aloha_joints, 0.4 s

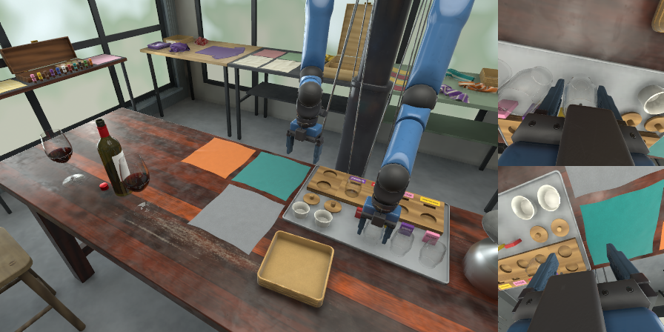R joints -25 10 96 0 -106 25, 459 -43 175, 0 0 -100, 0 -100 0, 94. L joints 5 21 57 0 -77 1, 541 259 39, 0 0 -100, 10 -99 0, 63. Torso joints 831. Base. Camera 1229 299 724, -65 -49 -59, -60 80 -1
[0.092, 0.358, 0.991, -0.001, -1.350, 0.012, 0.67, -0.428, 0.180, 1.677, 0.000, -1.857, 0.428, 1.00, 0.831, 0.000, 0.000, 0.000]

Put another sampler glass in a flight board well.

[0.092, 0.361, 0.986, -0.001, -1.349, 0.012, 0.56, -0.428, 0.180, 1.676, 0.000, -1.856, 0.428, 1.00, 0.831, 0.000, 0.000, 0.000]
